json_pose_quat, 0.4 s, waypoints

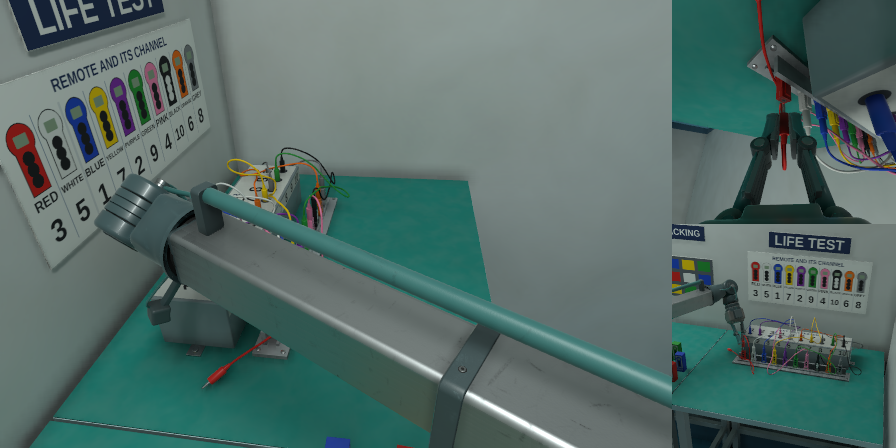R 604 770 100, 41 -40 -82, 70 72 -1, 10. Base. Camera 120 570 538, 83 15 -53, 15 -99 -4
{"arm": {"position": [0.604, 0.770, 0.100], "rotation": [0.276, 0.358, 0.884, -0.115], "gripper": 0.010}, "base": [0.000, 0.000, 0.000]}

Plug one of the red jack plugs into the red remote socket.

{"arm": {"position": [0.605, 0.771, 0.091], "gripper": 0.000}}
